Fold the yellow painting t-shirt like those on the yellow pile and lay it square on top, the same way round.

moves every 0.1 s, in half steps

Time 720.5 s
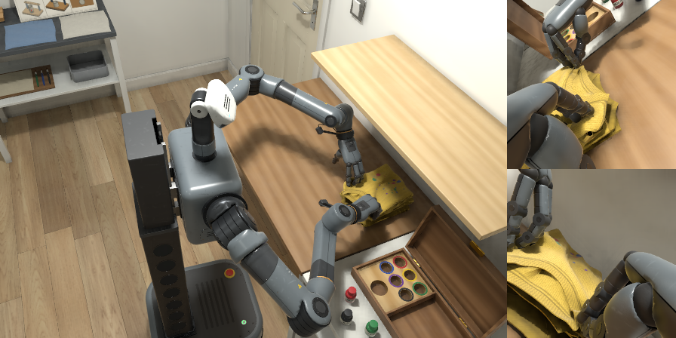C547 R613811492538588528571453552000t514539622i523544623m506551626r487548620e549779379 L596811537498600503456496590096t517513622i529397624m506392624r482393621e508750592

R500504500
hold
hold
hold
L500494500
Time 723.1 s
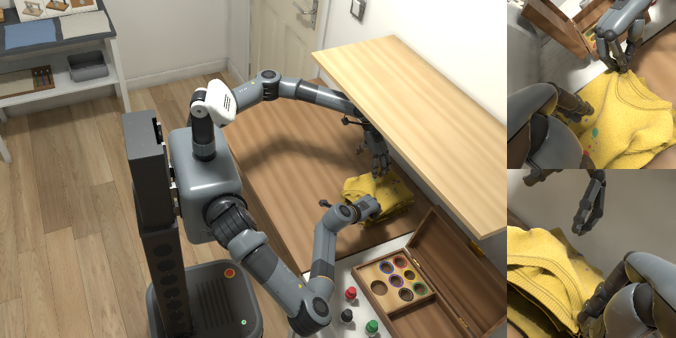C547 R613812492538588527571453552000t514539622i523544623m506551626r487548620e549779379 L616796535497600506453493588096t517513622i529396624m506393625r482392621e523746579

L500508502
L500518506498502498500
L500524508496502498500
L498528512496500498500
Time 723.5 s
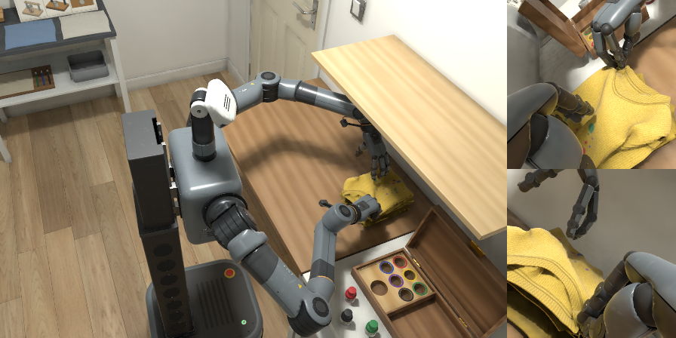C547 R613812492538588527571453552000t514539622i523544623m506551626r487548620e549779379 L616800536498600504454496589096t517513622i529396624m506393625r482392621e523748580

L496528510
L496528510e496508504
L496526508e496502504
L496522508
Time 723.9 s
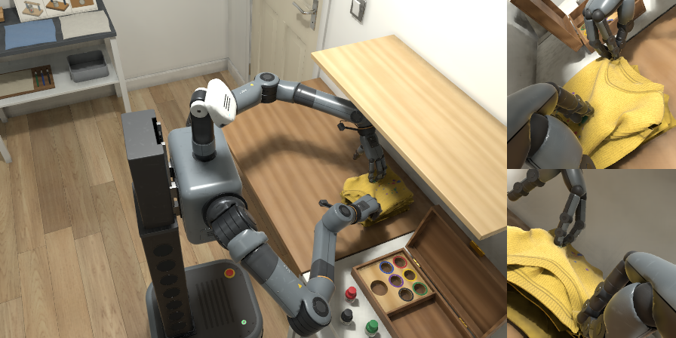C547 R613812492538588527572453552000t514539622i523544623m506551626r487548620e549779380 L615807538498600504454496589096t517513622i529396624m506393625r482392621e522750581

L496518510
L496514512
L494514510
L494510510
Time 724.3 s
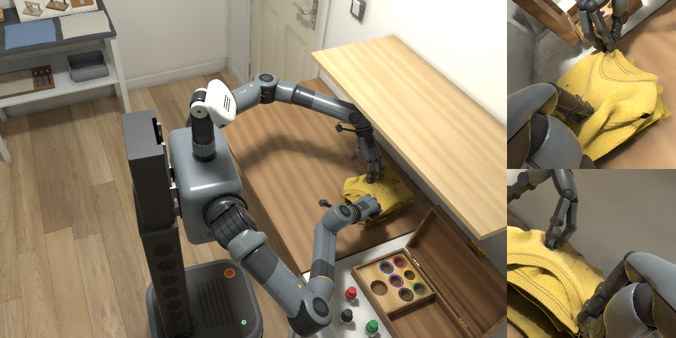C547 R613812492538588527571453552000t514539622i523544623m506551626r487548620e549779379 L614810540499600504454496589096t517513622i529396624m506392625r482392621e521751582

L496508510
L496504508
L496504508
L498502506
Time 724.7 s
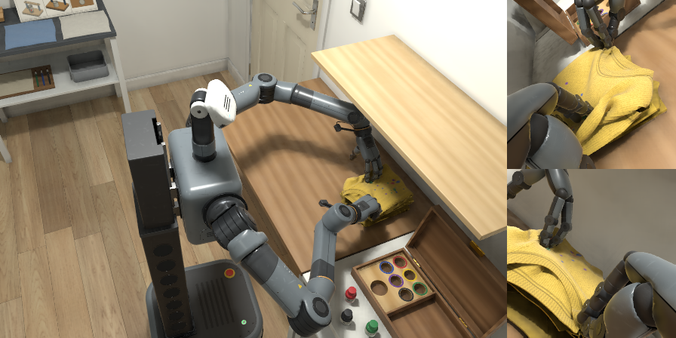C547 R613812492538588527571453552000t514539622i523544623m506551626r487548620e549779379 L613811542499600504454496589096t517513622i529396624m506392625r482392621e520752583

L498494504i500497499
L498486502
L498478500i500497499m500501500
L498472498i500499500
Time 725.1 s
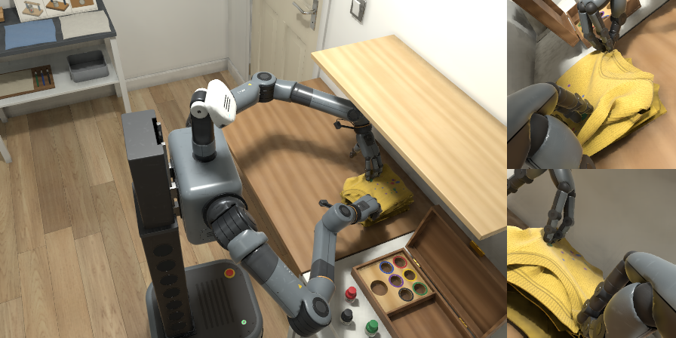C547 R613812492538588527571453552000t514539622i523544623m506551626r487548620e549779379 L613808543499600504454496589096t517513622i529393623m506392625r482392621e519751583

L494470498
L490470498i500501500
L486478498500500498500
L484488498502500494500
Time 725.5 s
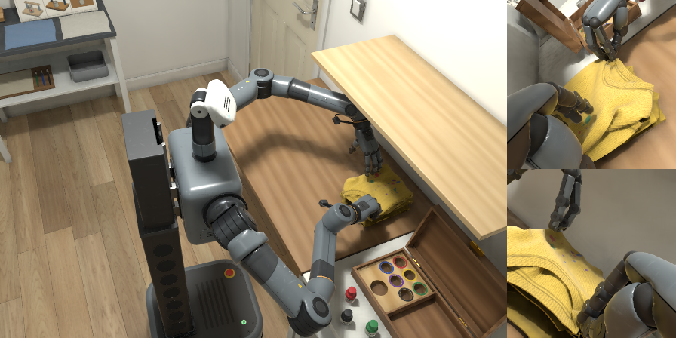C547 R613812492538588527571453552000t514539622i523544623m506551626r487548620e549779379 L610802542500600504454496589096t517512622i529394623m506393625r482392621e517748585

L480494498504502492500
L478492496504500492500
L474494494504500490500e470482522
L472496494506500488500e464486524
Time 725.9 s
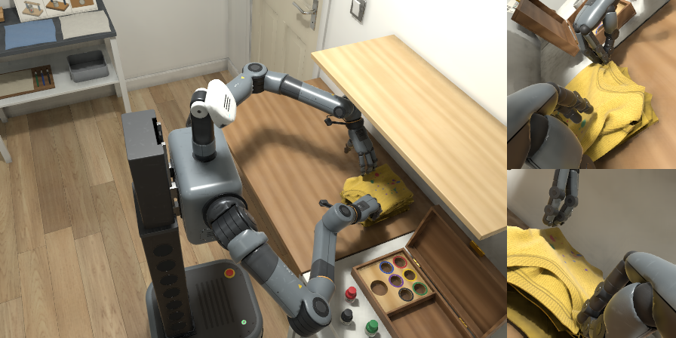C547 R613812492538588527571453552000t514539622i523544623m506551626r487548620e549779379 L605800541508599508454496589096t517512622i529394623m506393625r482392621e511746590

L470498496506500488500e466490522
L470502496506500490500
L472504494504500490500
L474506494504502490500
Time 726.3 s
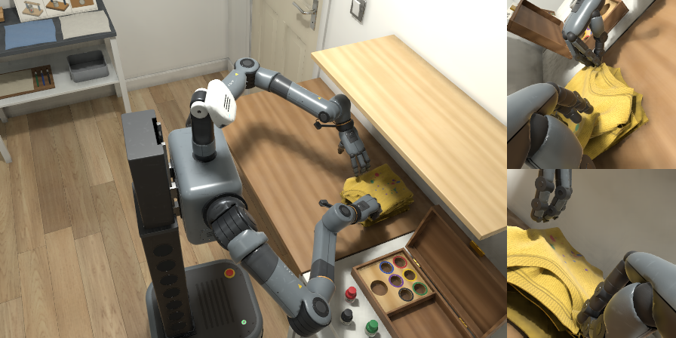C547 R613812492538588527571453552000t514539622i523544623m506551626r487548620e549779379 L600801541516598512453497588096t517512622i529394623m506393625r482392621e504744594

L480508496504502492500
L484508496502500494500
hold
hold
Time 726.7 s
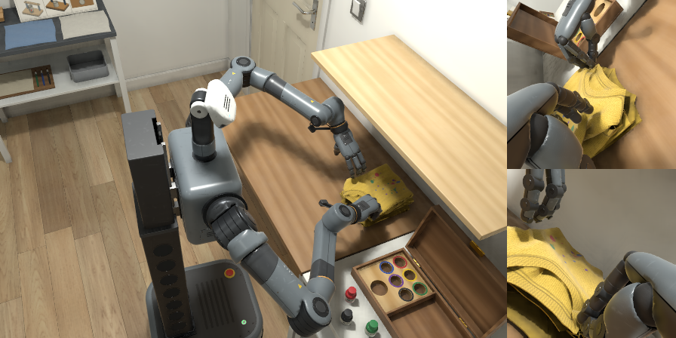C547 R613812492538588527571453552000t514539622i523544623m506551626r487548620e549779379 L597802540520597514453497588096t517512622i529394623m506393625r482392621e500744596

L500500500
hold
L500502502
L502510506502500500500
L502520510
L502524510
